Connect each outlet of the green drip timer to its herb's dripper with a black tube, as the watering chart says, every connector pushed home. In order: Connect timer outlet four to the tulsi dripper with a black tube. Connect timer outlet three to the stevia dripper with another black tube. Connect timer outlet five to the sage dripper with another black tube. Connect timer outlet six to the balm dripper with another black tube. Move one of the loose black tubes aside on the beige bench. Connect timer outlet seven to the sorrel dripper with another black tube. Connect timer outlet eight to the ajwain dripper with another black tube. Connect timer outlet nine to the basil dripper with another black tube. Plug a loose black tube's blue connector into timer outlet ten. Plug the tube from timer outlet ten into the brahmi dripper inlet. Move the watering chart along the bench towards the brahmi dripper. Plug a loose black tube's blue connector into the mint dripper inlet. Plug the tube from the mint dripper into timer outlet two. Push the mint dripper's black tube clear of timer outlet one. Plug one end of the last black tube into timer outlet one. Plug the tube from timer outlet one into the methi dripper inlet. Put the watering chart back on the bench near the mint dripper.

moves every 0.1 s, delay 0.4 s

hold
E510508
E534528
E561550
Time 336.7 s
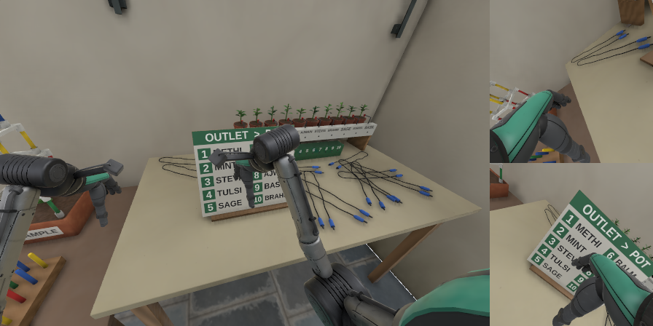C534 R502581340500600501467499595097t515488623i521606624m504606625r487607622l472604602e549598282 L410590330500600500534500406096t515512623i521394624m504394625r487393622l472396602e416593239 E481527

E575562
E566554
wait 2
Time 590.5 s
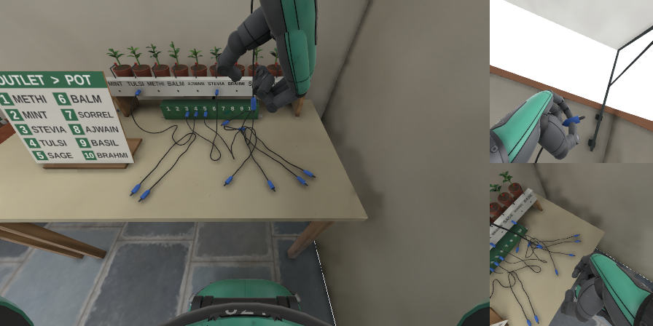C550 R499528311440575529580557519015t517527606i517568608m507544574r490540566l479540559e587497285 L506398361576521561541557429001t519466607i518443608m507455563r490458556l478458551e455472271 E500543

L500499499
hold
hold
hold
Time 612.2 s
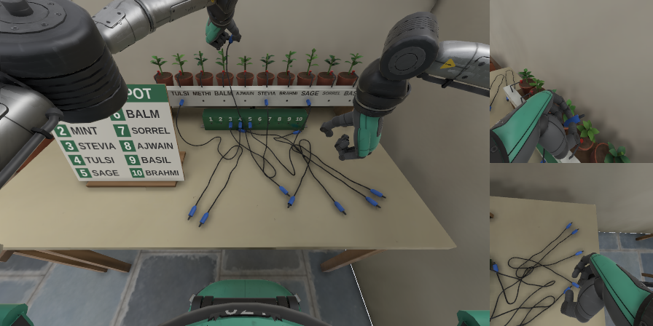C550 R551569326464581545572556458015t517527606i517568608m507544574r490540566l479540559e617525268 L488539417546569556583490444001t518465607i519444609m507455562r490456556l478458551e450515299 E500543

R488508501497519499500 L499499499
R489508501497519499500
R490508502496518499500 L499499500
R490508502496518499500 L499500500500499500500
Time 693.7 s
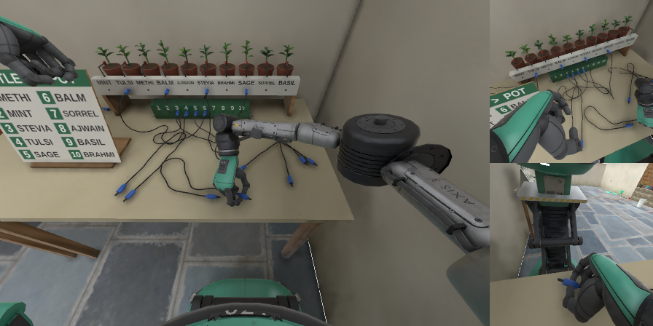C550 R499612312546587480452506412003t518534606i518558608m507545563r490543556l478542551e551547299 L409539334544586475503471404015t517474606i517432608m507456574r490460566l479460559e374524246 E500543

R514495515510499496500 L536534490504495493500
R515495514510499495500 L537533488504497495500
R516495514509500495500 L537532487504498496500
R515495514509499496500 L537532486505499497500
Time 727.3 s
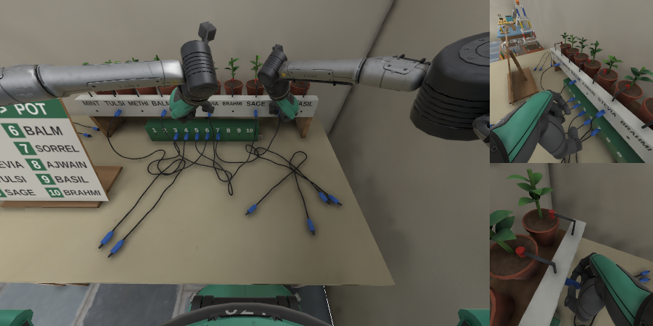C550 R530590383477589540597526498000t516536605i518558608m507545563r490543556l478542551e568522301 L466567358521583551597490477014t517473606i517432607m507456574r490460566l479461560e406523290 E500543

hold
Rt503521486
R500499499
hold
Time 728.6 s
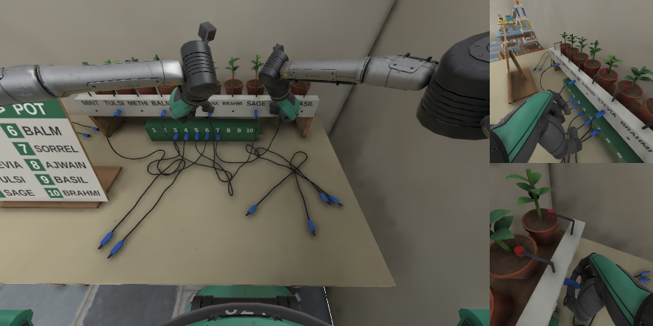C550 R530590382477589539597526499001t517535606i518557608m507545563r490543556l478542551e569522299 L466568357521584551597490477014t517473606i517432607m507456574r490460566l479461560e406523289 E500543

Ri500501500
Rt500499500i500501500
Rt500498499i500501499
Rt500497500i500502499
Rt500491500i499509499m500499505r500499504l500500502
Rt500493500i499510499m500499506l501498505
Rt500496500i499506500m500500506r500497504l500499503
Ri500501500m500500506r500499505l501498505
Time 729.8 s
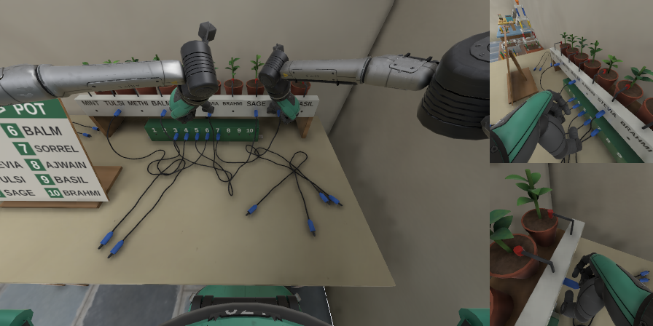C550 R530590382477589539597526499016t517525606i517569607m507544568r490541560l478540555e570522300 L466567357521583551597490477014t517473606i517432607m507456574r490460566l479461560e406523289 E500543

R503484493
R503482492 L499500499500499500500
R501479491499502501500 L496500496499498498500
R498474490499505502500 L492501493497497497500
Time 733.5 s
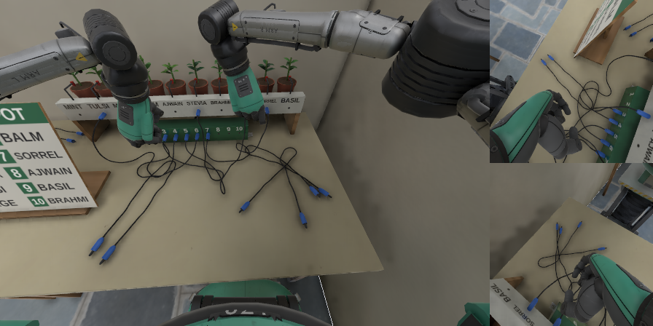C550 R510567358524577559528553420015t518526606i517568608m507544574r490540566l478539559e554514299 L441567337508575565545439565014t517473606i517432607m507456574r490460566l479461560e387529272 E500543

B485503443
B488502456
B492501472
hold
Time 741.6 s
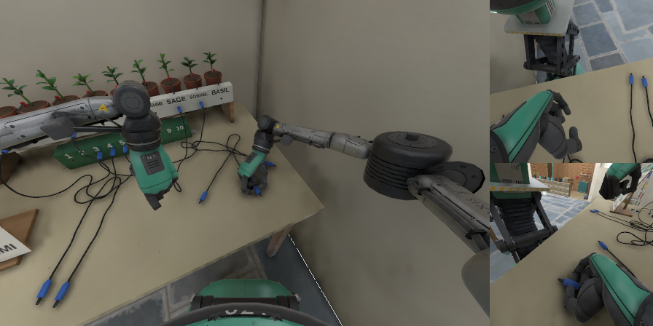C550 R510622321525587457414500449002t518534606i519557607m507544564r491541557l479540552e566554297 L440586302450586514446456572014t517473606i517432607m507456574r490460566l479461560e385537269 E500543

R498477505499500499500 L506503505498498500500
R497471510499499497500r500501499 L511506510496495499500
R497466514499499496500 L517508515493491498500
R498465515499499496500 L522509518492488497500
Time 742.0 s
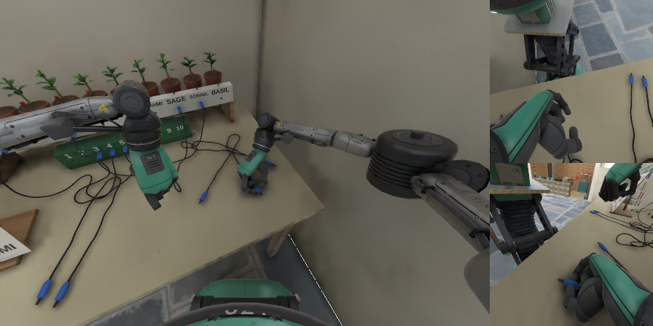C550 R510620320526587457414500449002t518534606i518557608m507545562r490542557l478541551e568552297 L440586302450586514446457572014t517473606i517432607m507456574r490460566l479461560e385537269 E500543

R500470514499500496500 L525507518491487497500
R502477512500501496500 L525506516490486496500
R503482511501501496500 L524506515490486495500
R504484510502501496500 L522507515491486495500
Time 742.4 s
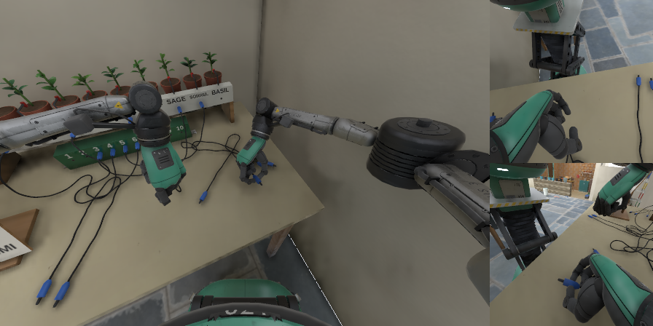C550 R509608324529585457414502448003t518534606i518557608m507545562r490543556l478542551e565547299 L444589305451587506440461570014t517473606i517432607m507456574r490460566l479461560e389539274 E500543

R503486510502502496500 L522509514491486495500
R503487510503503497500 L522512514491487494500
R504487510503503497500 L522516514492487493500
R504484511504503497500 L522522513493487493500
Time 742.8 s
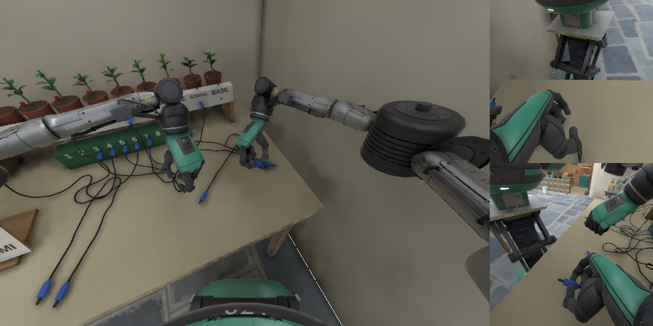C550 R510598330533584456414507449003t518534606i518557608m507545562r490543556l478542551e561542300 L454592312457589483425475561014t517473606i517432607m507456574r490460566l479461560e398543282 E500543

R502480511505503498500 L520530512493487493500
R500481510505503499500 L516532509495490495500
R500485508504503500500 L510526506498494497500
R500491504 L505516503500497498500
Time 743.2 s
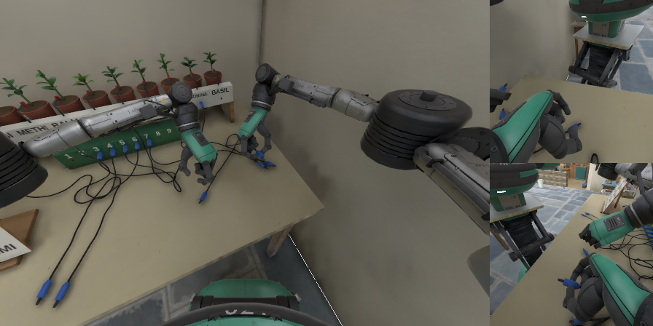C550 R512592334535584458413513453003t518534606i518557608m507545562r490543556l478542551e560538301 L464597317470588464413489547014t517473606i517432607m507456574r490460566l479461560e405547287 E500543

R500495501 L502507501
hold
hold
R500500500
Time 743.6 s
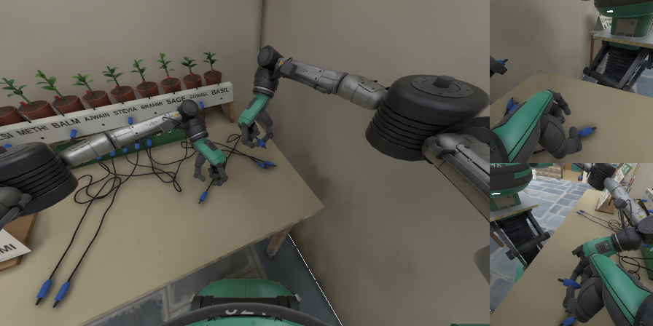C550 R512585339535586462411518457003t518534606i518557608m507545562r490543556l478542551e560533301 L472609321482587453406499535014t517473606i517432607m507456574r490460566l479461560e412554288 E500543

L497503497
L492509492500501500500
L487514488499501500500
L485515487499501500500
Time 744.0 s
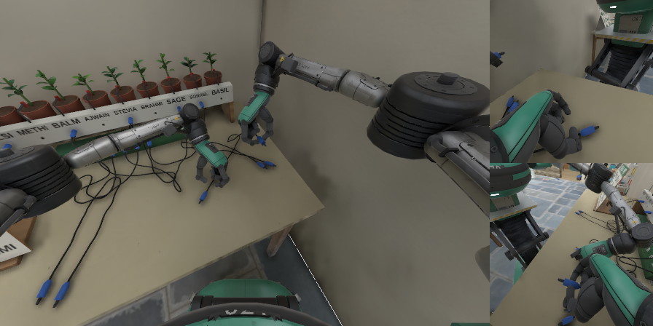C550 R512584339535586462411518458003t518534606i518557608m507545562r490543556l478542551e560533301 L472610321483587453406500534014t517473606i517432607m507456574r490460566l479461560e412555288 E500543

L488516489
L494515494
L499513498
L501509500
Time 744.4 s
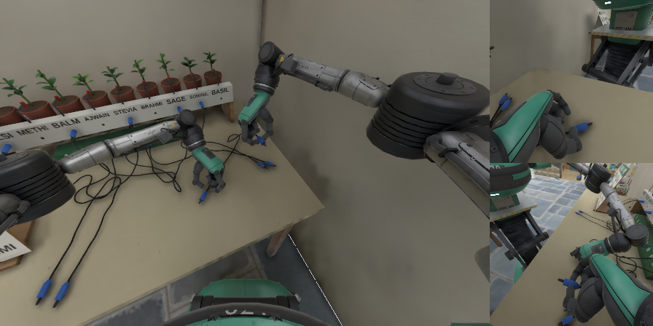C550 R512584339535586462411518458003t518534606i518557608m507545562r490543556l478542551e560533301 L468615318483587453406500535014t517473606i517432607m507456574r490460566l479461560e410556286 E500543

L500505500
L500502500
hold
Lt499500501
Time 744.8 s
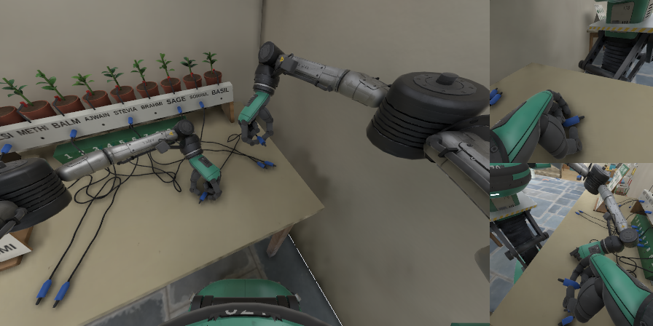C550 R512584339535586462411518458003t518534606i518557608m507545562r490543556l478542551e560533301 L466621316483586453406500535014t517473606i517432607m507456574r490460566l479461560e408558284 E500543

Li500500501
Lt499496501i500504501
hold
Lt499496500i500505500
Lt499497500i500505500
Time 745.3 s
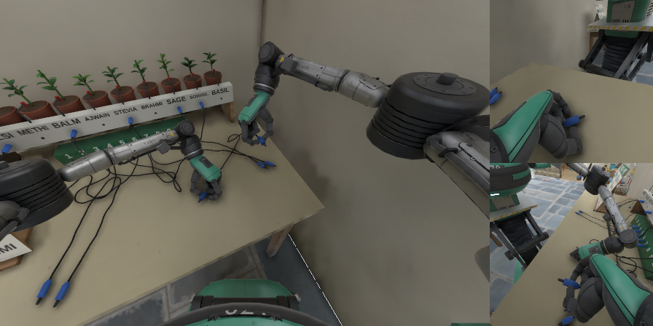C550 R512584339535586462411518458003t518534606i518557608m507545562r490543556l478542551e560533301 L466621316483587453406500535014t518474606i517432607m507456574r490460566l479461560e408559285 E500543

Li501505500
Lt499498500i500505500
Lt499497500i500505500
Lt499497500i500505500
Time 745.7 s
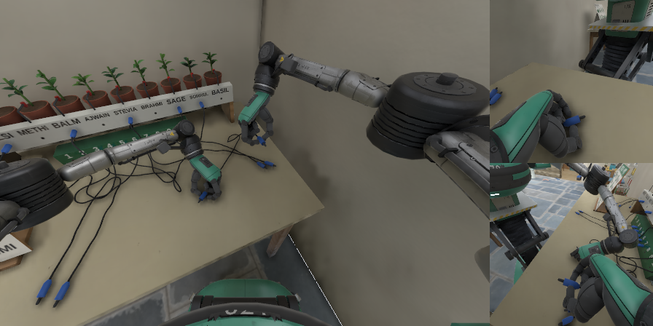C550 R512584339535586462411518458003t518534606i518557608m507545562r490543556l478542551e560533301 L466621316483587453406500535010t518471607i518436608m507456574r490460566l479461560e408559285 E500543

Lt499499500i500500501
Lt500496498i501504498m500500499r500500499l500500499
Lt500491496i502509496m500500497r500500497l500500497
Lt500487494i502512493l501500497
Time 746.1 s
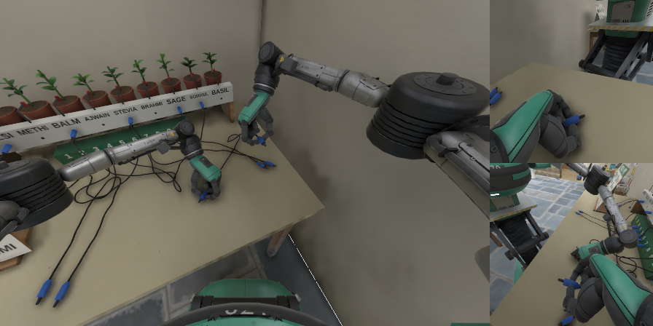C550 R512584339535586462411518458003t518534606i518557608m507545562r490543556l478542551e560533301 L466621316483587453406500535005t518469606i518441608m507456574r490460566l479461560e408559284 E500543

Lm500500497r500500497
Li502512494m500500497r500500497l501499498
Lm500500497l501500498
Lm500500497r500500497l500500498
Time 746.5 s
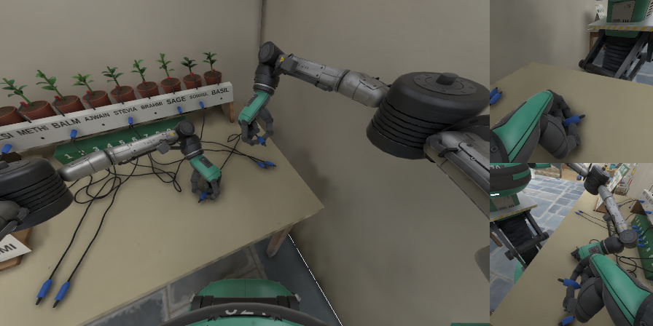C550 R512584339535586462411518458003t518534606i518557608m507545562r490543556l478542551e560533301 L466621316483587453406500535002t519467606i519443607m507456573r490460565l478461559e408559284 E500543

Lt501488494m500500497r500500497l500500498
hold
Lm500500497r500499497l500499498
hold
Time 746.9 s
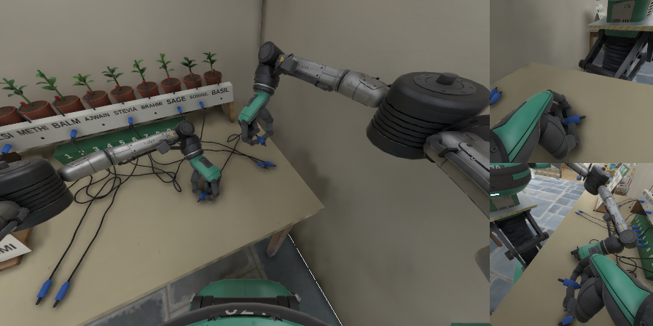C550 R512584339535586462411518458003t518534606i518557608m507545562r490543556l478542551e560533301 L466621316483587453406500535001t518466605i522443608m507456569r490460562l479460556e408559284 E500543

L500500499m500500497l500499498
L500497499
L500493500t501488494m500499498r499499499
L500486501t501489495i497511494l500499499
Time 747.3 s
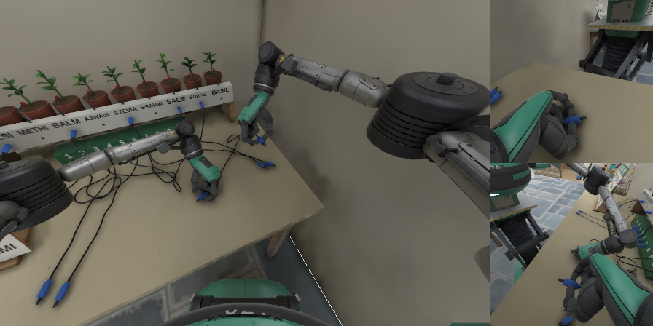C550 R512584339535586462411518458003t518534606i518557608m507545562r490543556l478542551e560533301 L466621316483587453406500535001t518466606i524443608m507456566r490460558l479460553e408559284 E500543

R500499501501499499500 L499480501502501501500t501493497i496508496r500499499
R499499502504497499500 L498476503504503502500t502495498i498507497r500498499
R498497503506494498500 L497471506507506504500
R498495504508491497500 L495467508510509505500t501494497
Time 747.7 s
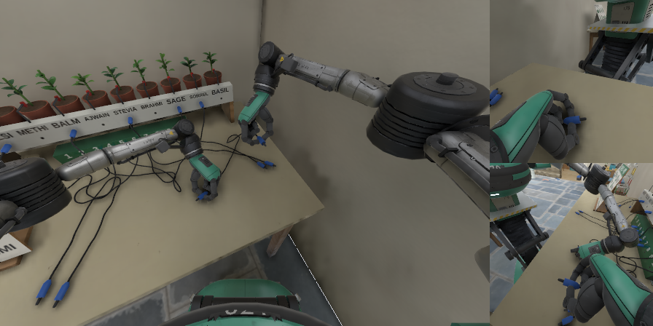C550 R512584339535586462411518458003t518534606i518557608m507545562r490543556l478542551e560533301 L466619316483587453406500535001t517465606i523444608m507456563r490459557l478459552e408558284 E500543

R498494505509488497500 L494466509511511506500i501508496
R499493505509486497500 L493470509511513507500t501492496i501509495
R499492505508485497500 L493474509511514507500t501491496i501510494
R499491505508485497500t501504498i501493496 L493478508510515506500t501490495i502511493
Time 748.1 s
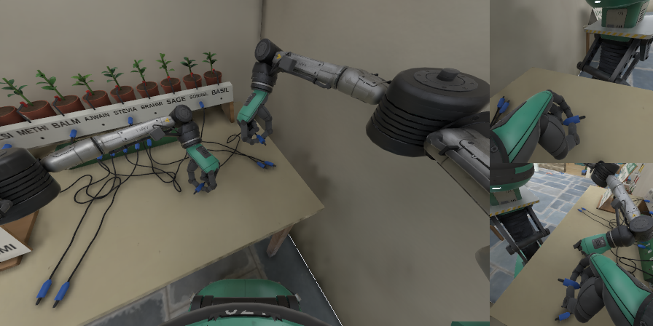C550 R512583341539587470414522454003t518534606i518557608m507545562r490543556l478542551e559532301 L465608318476589461409493540002t518466606i519443609m507455563r490457556l478458551e406554285 E500543

R499491504508485498500 L493482508510515506500i502510494
R500490504507485498500 L493484508510515505500t501492496i502509495
R501490504507484498500 L493485508510516505500t500494498i501507497
R501489504507484498500 L492487508509516505500
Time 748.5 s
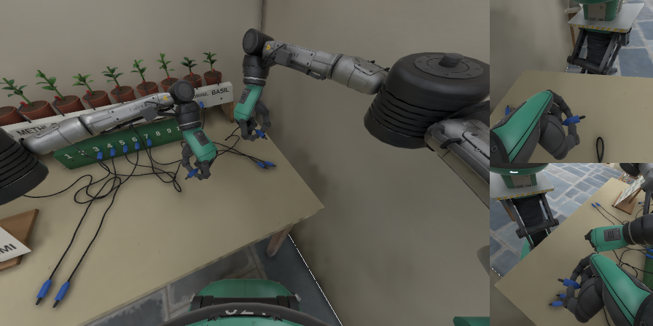C550 R511580344547588489426532441003t518534606i518557608m507545562r490543556l478542551e556527301 L461596323462591482419477554002t517466606i518443609m507455563r490457556l478458551e405546287 E500543

R501489504507484498500 L491488508509516505500
R501488504506483499500 L491488509510516504500t501494497
R501488504506483499500 L491489509510516504500
R501488504506483499500 L491489510509516503500
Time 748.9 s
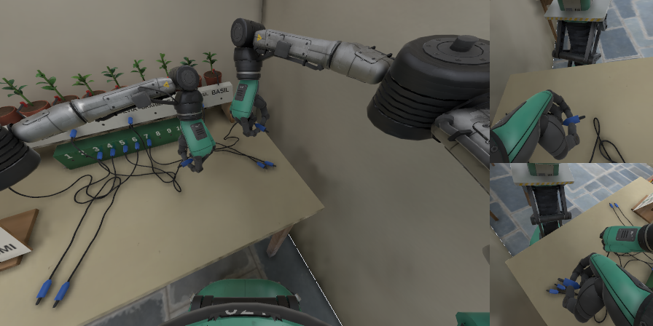C550 R512576347549587509442541429003t518534606i518557608m507545562r490543556l478542551e555523301 L458590327454589505435463567002t517466606i518443609m507455563r490457556l478458551e405540289 E500543

R501488504506483499500 L490488511509516503500
R501486504506483499500 L489487512509516503500
R502485505506483499500 L488486513509517503500
R502485505505483499500 L487485514509517503500
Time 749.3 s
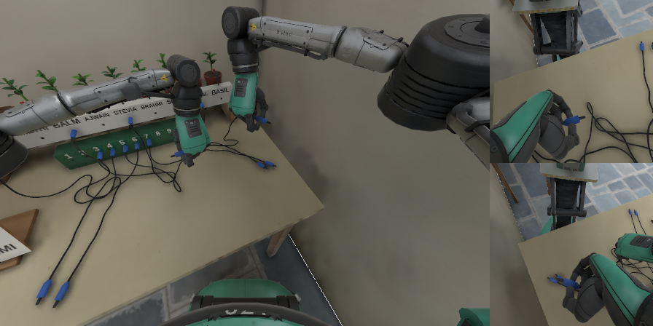C550 R512571349546584529461548421003t518534606i518557608m507545562r490543556l478542551e556519301 L454585332452584528455450574002t517466606i518443609m507455563r490457556l478458551e404536288 E500543

R502484505505482500500 L487483516509517502500e489488492
R503483506505482500500 L485480519509516502500
R504481507504482499500 L484475522508516502500
R503480508504483498500 L483469526507515502500
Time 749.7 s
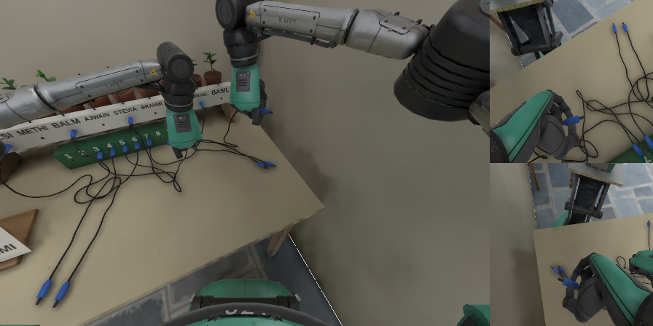C550 R512565352537581546482555418003t518534606i518557608m507545562r490543556l478542551e559515300 L449579338459577549475439575002t517466606i518443609m507455563r490457556l478458551e401533286 E500543

R503480509503485498500e503487495 L481465528506513503500
R503482508502488498500 L482463528505509503500
R502485507502491498500 L486467524503506503500t501493497i502508495
R502490505501495498500 L491476517501503502500
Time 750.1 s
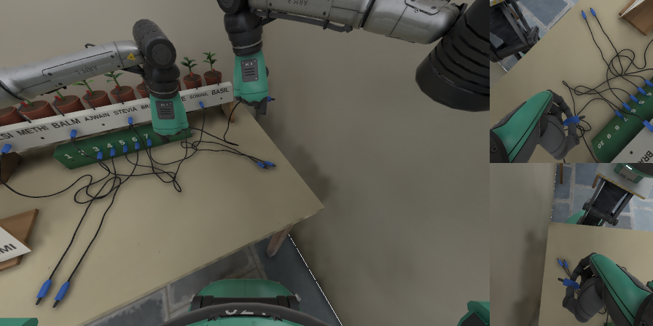C550 R513558356524577559504560420003t518534606i518557608m507545562r490543556l478542551e562511299 L443570347470569566495429571002t517466606i518443609m507455563r490457556l478458551e397528283 E500543

R501494503 L495485511501502502500t501494498i502507496
R500497501500499499500 L498493505i501507496
hold
Lt501494497
